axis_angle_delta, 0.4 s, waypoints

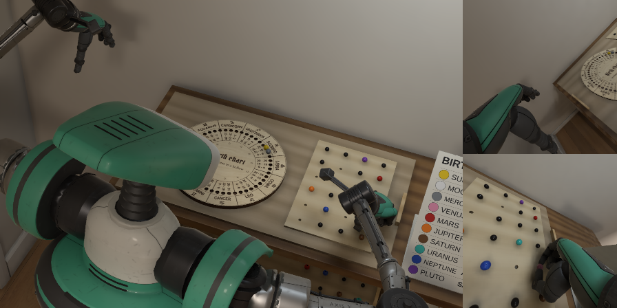R 558 -298 12, 1 1 -100, 96 -27 0, 2, tips 17 33 105, 18 58 107, 7 44 72, -9 40 64, -21 39 57. L 431 397 286, 0 1 -100, -100 0 0, 96, tips 15 12 123, 21 -106 124, 4 -106 125, -13 -107 122, -28 -104 102. Base. Camera -614 -561 1414, 61 33 -72, 53 -85 5

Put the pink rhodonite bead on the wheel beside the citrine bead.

right position: 0.0 0.2 1.2; gripper: 0.0; thumb: 0.0 0.1 -0.1; index: 0.0 -0.2 -0.1; middle: 0.0 0.0 -0.5; ring: 0.0 0.0 -0.3; little: 0.1 0.1 -0.3
left position: 0.0 0.0 0.0
base: 0.0 0.0 0.0
